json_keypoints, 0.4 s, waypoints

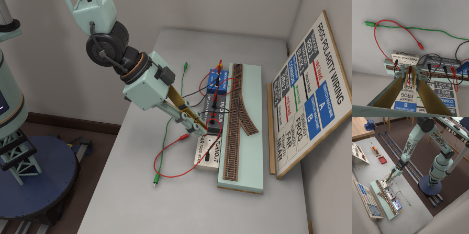R 793 392 950, 54 39 -74, -59 81 -1, 10. Base. Camera 1155 -53 1595, -49 48 -73, 70 72 0
{"arm": {"points": [727.6, 344.7, 1039.2, 801.4, 379.7, 950.1, 783.6, 403.9, 949.9]}, "base": [0.0, 0.0, 0.000]}

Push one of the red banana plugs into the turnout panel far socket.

{"arm": {"points": [732.8, 359.8, 1024.9, 805.0, 400.2, 937.3, 793.2, 416.8, 937.7]}}
